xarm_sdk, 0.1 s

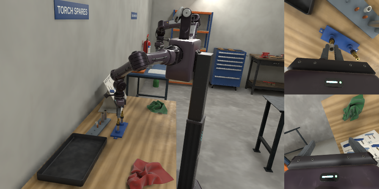R 375 -457 446, 0 0 -100, 0 100 0, 110. L 348 349 142, 0 0 -100, 64 -77 0, 17. Base. Camera -324 1617 775, 36 -88 -32, -92 -39 7
right.set_servo_cartesian([374.9, -457.0, 445.6, 179.9, -0.1, 180.0])
right.set_gripper_position(850)
left.set_servo_cartesian([348.0, 348.6, 141.7, 180.0, -0.1, 39.8])
left.set_gripper_position(132)
base.move(0.0, 0.0, 0.0)

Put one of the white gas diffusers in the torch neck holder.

right.set_servo_cartesian([375.7, -456.6, 445.5, 179.9, -0.1, 180.0])
left.set_servo_cartesian([349.0, 346.7, 140.1, 179.9, -0.1, 39.8])
left.set_gripper_position(103)
